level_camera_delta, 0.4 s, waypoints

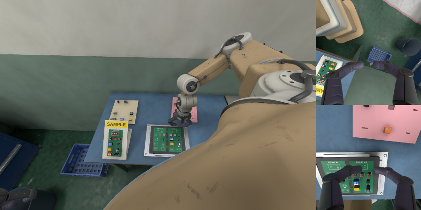R 125 606 306, 0 100 0, 100 0 -9, 26, tips 0 -21 130, 0 21 130. L -416 459 -27, 0 100 0, -93 0 -38, 19, tips 0 18 130, 0 -17 130. Base. Head -40 53. Camera 659, 0 80 60, 100 0 0

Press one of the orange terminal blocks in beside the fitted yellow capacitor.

R551505581500506500499t500500499i500500500 L500500501500500500501t500500500i500500500 B500500500 E500500
